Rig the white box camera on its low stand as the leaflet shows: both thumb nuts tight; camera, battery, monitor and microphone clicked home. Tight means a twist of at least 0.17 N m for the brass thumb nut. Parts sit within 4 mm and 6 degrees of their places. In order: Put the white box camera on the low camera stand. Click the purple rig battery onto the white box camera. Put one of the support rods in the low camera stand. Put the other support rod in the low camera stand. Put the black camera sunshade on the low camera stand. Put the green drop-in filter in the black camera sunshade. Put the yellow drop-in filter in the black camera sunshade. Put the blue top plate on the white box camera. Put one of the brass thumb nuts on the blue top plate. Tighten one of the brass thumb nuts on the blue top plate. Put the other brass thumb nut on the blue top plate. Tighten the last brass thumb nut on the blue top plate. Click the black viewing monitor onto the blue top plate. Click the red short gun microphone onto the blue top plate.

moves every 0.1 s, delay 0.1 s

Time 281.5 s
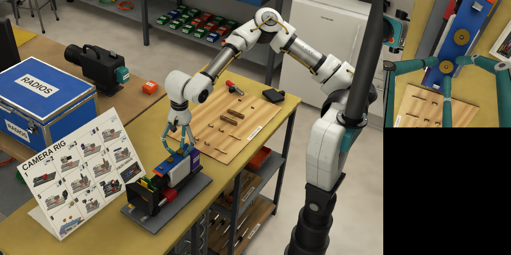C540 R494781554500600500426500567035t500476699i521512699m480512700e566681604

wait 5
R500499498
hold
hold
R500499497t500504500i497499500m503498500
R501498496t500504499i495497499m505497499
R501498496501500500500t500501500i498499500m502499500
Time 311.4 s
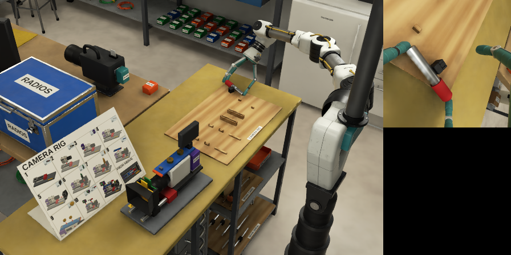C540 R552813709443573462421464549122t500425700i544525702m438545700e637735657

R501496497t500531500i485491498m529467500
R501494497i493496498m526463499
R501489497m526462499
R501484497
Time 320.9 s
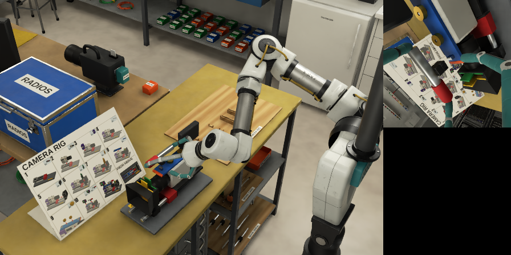C540 R483774529443570544472533410111t500427699i529517700m433543699e563692574

hold
hold
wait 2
R500500499
R500502498501500499500
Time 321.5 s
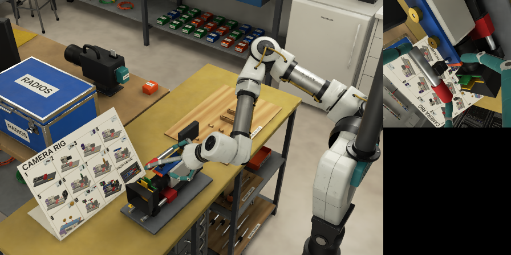C540 R483775529443570543472533410111t500427699i529517700m433543699e563692574

R500504498501499498500
R500505498
R501506498501499499500
R501507498
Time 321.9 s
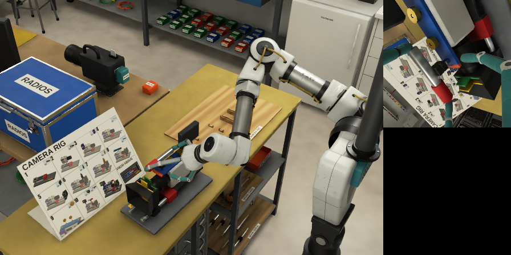C540 R483777529444570544474535410111t500427699i529517700m433543699e562693574

R501506498
R500505498
hold
hold
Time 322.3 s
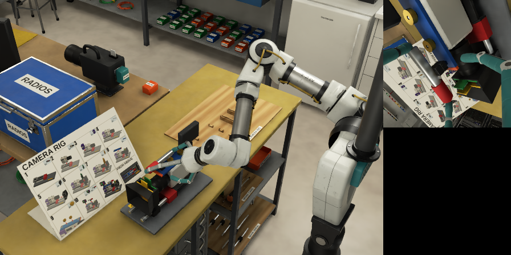C540 R483779529444570544474535410111t500427699i529517700m433543699e561694573

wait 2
R501500498
R501501498
R501502498
R500502498t501521501m527477502
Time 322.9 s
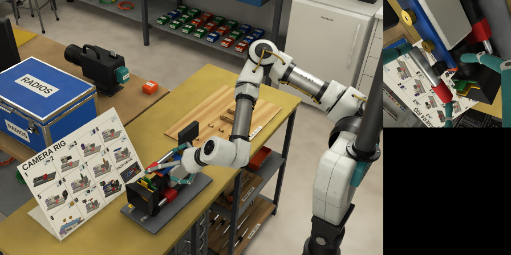C540 R483780529444570544474535410111t500427699i529517700m433543699e561695573

Rt500507501m508490502
R500500499t500499500m499499500
Rt500499500i501501500m498499500
Rt500498500i502501500m498500500
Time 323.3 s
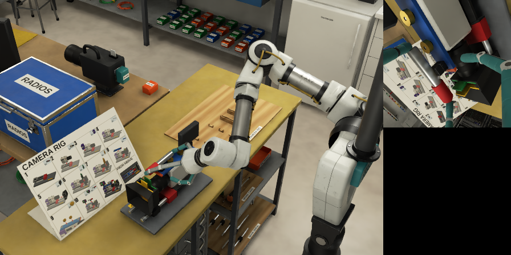C540 R483780529444570544474535410115t500425699i530517700m431546699e561695573

Rt500498500i503502500m498500500
Rt500495500i507504500m495500500
Rt500491501i516509500m490502501
Rt500488501i523513500m488503501
Rt500489501i526515500
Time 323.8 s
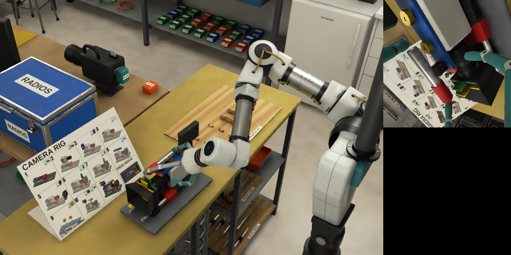C540 R483780529444570544474535410137t500416699i543525700m422548699e561695573

Rt500495500i522513499
Rt500501500i518510499
Rt500504500m500499500
Rt500504500m501498500
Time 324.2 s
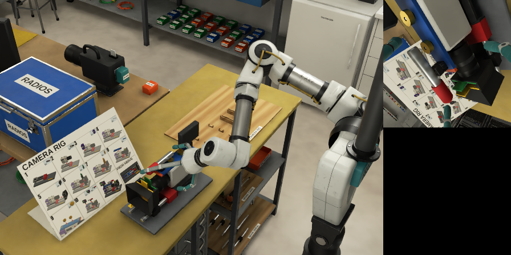C540 R483780529444570544474535410166t500411700i572541699m417549700e561695573

Rt500503500m503498500
Rm503498500
Rm503498500
Rm503498500
Rm503498500
Rm503498500
Rm503499500
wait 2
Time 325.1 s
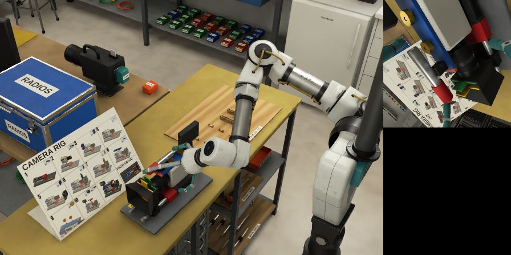C540 R483780529444570544474535410158t500414700i574542699m426543700e561695573

R502497498
R503493497
R505486495
R506480493t500501500i499500501m501499500e505486500
R505475494498502499500t500504501i493496502m506496502e506485501
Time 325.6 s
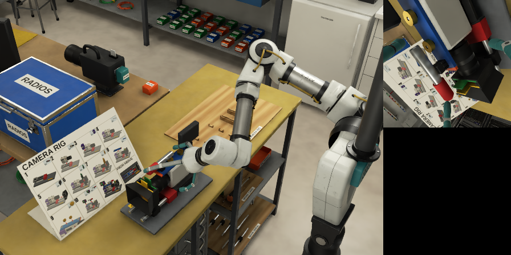C540 R484777528444570544474535410158t500415700i574542699m426543700e562693573

R503473496494504499500t500501500i497499500m501499500e508487504
R498475501488509498500m500499500e510493511
R492478505482514497500t500507501i493496501m508495501
R486482510476520495500t500501499i499499499m500500499
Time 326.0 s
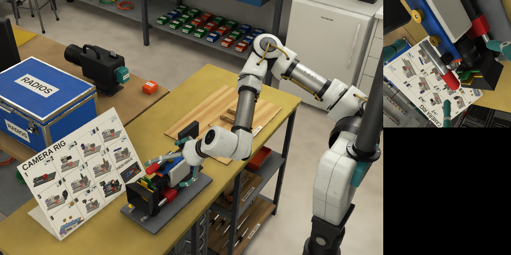C540 R485770528448575540467526409148t500418700i569540700m431540701e565690576

R483485512473524493500t500504499i497498499m502499498
R482487513471527492500t500502499i498499499m501500498
R482489513471529491500t500507500i495497500m505497500
R482489513473530490500i495497500m505497500
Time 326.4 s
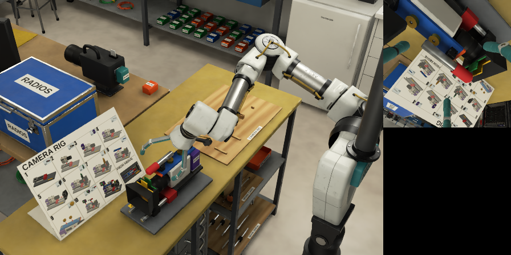C540 R480767531464589528444503417138t500424699i564537699m434538699e566694580

R482490513474531488500t500507500i495497500m507496500
R482490513476531487500t500505500i495497500
R482491513478531486500t500505500i495497500m505497500
R482494513482529486500t500505500i496497500m505497500e485508480
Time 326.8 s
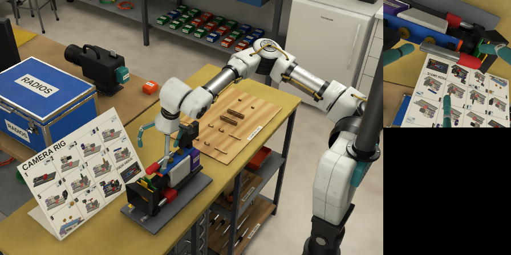C540 R476764535484598511419493441122t500431699i557533699m441534699e563698578

R484498511485525487500t500505500
R488504508490518491500t500505501i493496501m507496501
R493509505494511494500t500512500i484491500m516491500
R496510503497506497500t500501500i501501500m499501500
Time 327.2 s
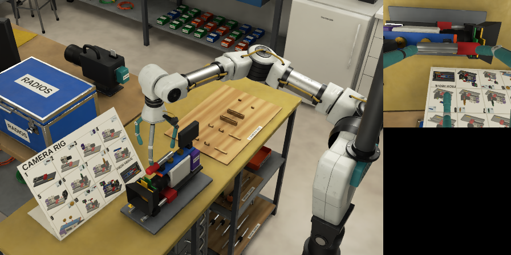C540 R472765537497600499408497462100t500441700i548527700m452528700e559700573

R499509501
hold
Rt500498500
hold
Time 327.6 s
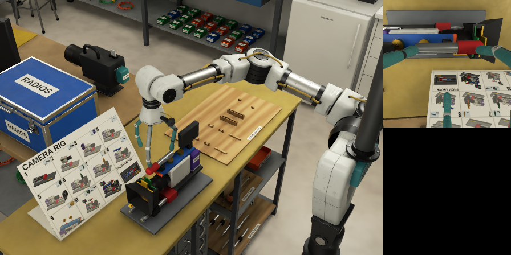C540 R472768538499600498407498464113t500437700i554531700m446532699e559702573

hold
R500501499
R500503499501499501500
R500506498
R500509498500498501500
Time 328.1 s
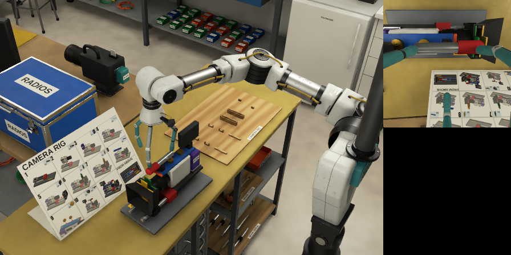C540 R472769538498600498407498463113t500437700i554531700m445532699e559702573

R500511498
R500513499
R500515499t500501500
R499516498
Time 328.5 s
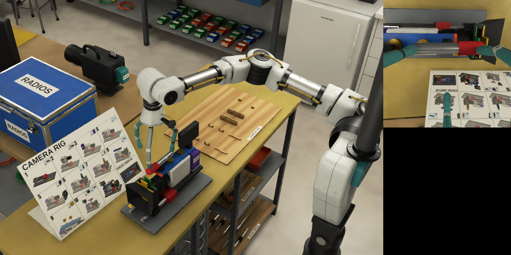C540 R472770538498600497407497462114t500436699i554532699m445532699e559704574

R499516498
R499514498
R499510498t500502501i500498502
R499505498t500500501i502499502m498501500
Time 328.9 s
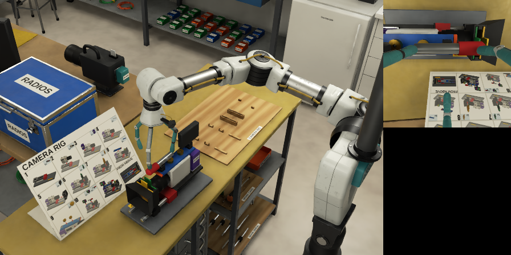C540 R472770538498600496407497463114t500436699i554533698m445532699e558704573

R499499498503500501500i503499503
R499495498t500500501
R498495498t500494501i509503502m495503500
R498496498503499500500t500496500i506503501m498501500
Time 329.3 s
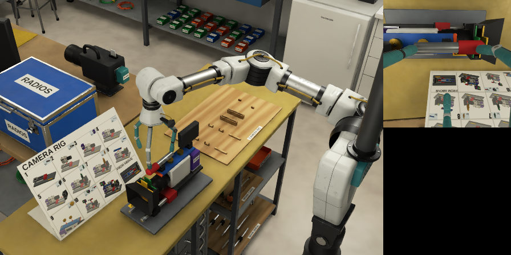C540 R471769538498600497407497463119t500434700i557532701m443533699e558704573

R497497498t500493499i510506499m494503500
R497497498502500499500t500494499m495503500
R497497498t500490500i507505499m491505500
R497498499502500499500t500497500i500501499m497502500
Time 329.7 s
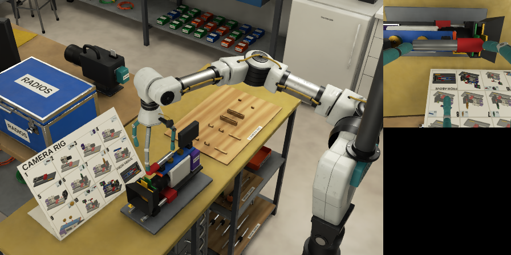C540 R470769538499600499407499462140t500424700i568538700m435537700e557703571

R498501499t500494500i503503499m494503500
R498504499t500493500i506504500m493504500
R499509499t500493500e497503497
R499512499i503502500
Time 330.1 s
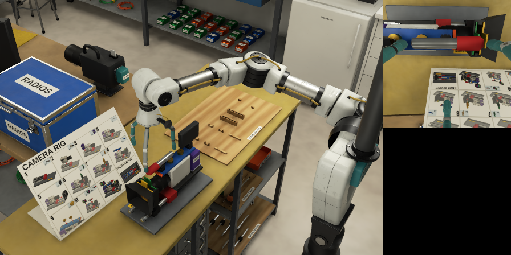C540 R469770538499600500407500462157t500415700i574542700m427542700e556704569

R500513498
R501511498
hold
hold
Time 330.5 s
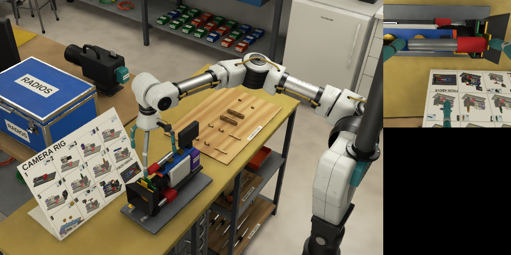C540 R469774538499600500407500462158t500415700i574543700m426542700e556705570

hold
Rt500503500i498499500m502499500
Rt500508500i493496500m507496500
Rt500512500i490494500m510494500
Rt500512500i490494500m510495500
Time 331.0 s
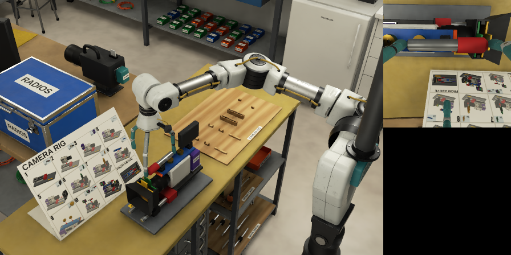C540 R469774538499600500407500462146t500421700i570540700m432539700e556705570

Rt500499500i501500500m510494500
Rt500503501i496497501m501499500
Rt500509501i489492502m505497501
R500499498t500515501i482489502m511494501
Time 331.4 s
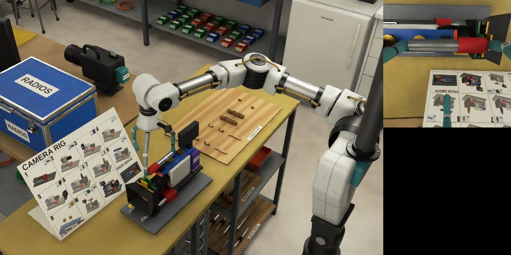C540 R469774539499600500407500462139t500422699i569541699m440534700e556705570

Rt500517502i480487503m514492501
hold
Ri482486503
Ri482485502
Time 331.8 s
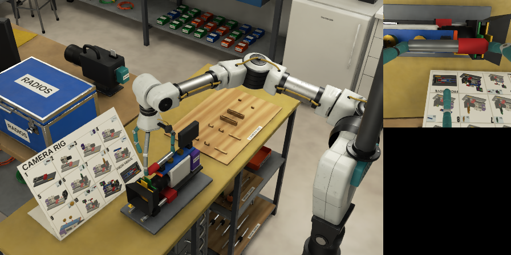C540 R469774538499600500408500462126t500424699i567542699m454526701e556705570

hold
hold
R499498499
R499497499
R499496499
R499495499i483484502
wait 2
R499498499
R499501499t500512501i488488502
Rt500504501i496496501
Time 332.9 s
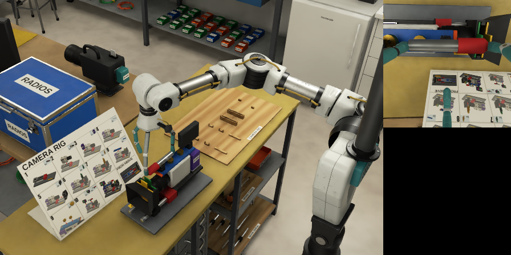C540 R469774538499600500408499462126t500423699i567541699m454526701e557705570

Rt500499500i500501500m499500500
Rt500499500i501501500m499501500
Rt500499500i501501500m498501500
Rt500499500i502501500m497502500
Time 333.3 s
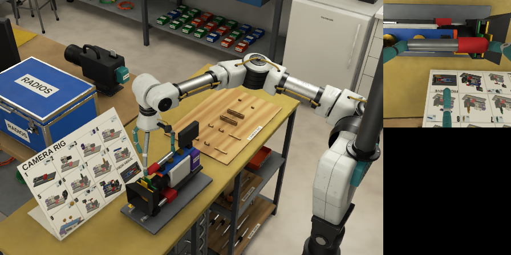C540 R469774539499600500408500462130t500421699i569542699m454527701e556705570

Rt500496500i504502500m493504499
Rt500490500i509504500m484509499
Rm479512499
Rt500497500i503500500m481511499
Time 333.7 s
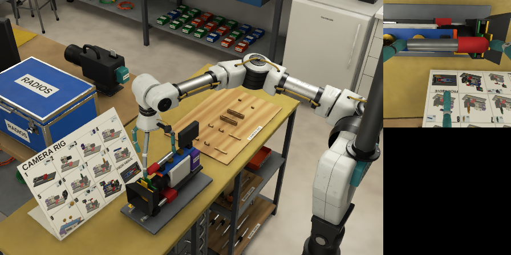C540 R469774538499600500407500462151t500412699i577546699m441534700e556705570

Rt500503500i499498500
R501496498t500504501i497497501
R501492498i497498501
R501484498i497498500
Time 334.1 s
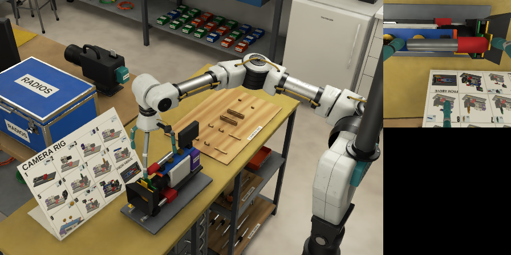C540 R469774538499600500407500462160t500414700i576544700m426542700e556705570

R501477498
R500471498
R500467498
R501465497e499482489
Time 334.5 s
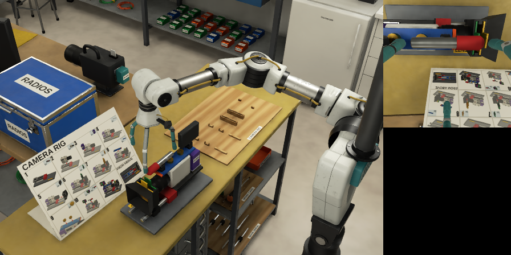C540 R469767539499600500407499462158t500414700i574542699m426543700e557702569

R500463495
R498462487
R496463477
R493466465
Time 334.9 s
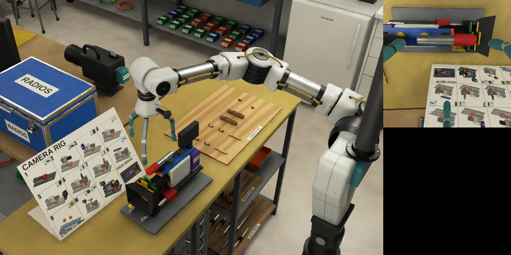C540 R469756537499600500407499462158t500414700i574542699m426543700e556696564

R492470458
R493477460
R494484468
R497490480
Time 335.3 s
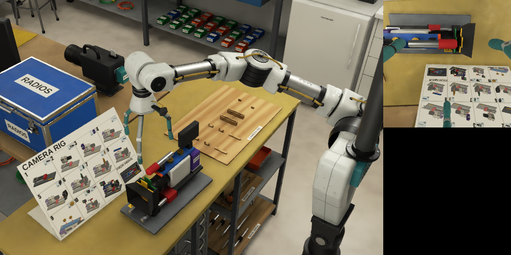C540 R466747525499600500407500462158t500414700i574542699m426543700e553693552

hold
hold
hold
hold
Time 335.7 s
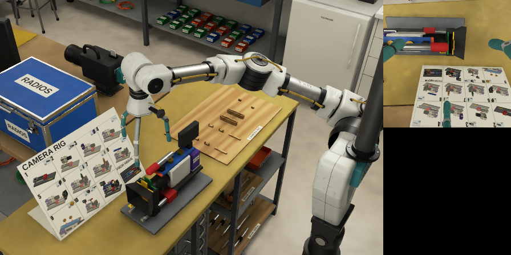C540 R465746522500600501407500462158t500414700i574542699m426543700e552692549

hold
hold
R501499500
hold
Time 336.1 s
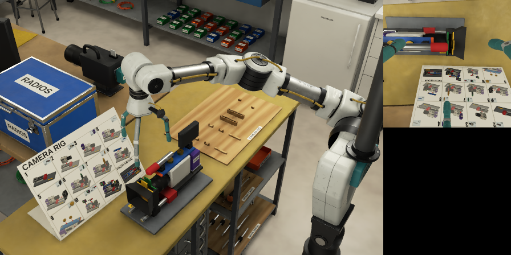C540 R465746522499600500407500462158t500414700i574542699m426543700e552692549

hold
hold
hold
hold
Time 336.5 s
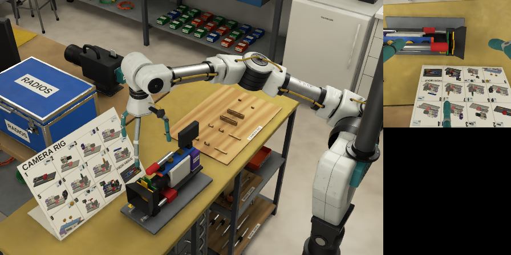C540 R465746522499600500407500462158t500414700i574542699m426543700e552692549

done
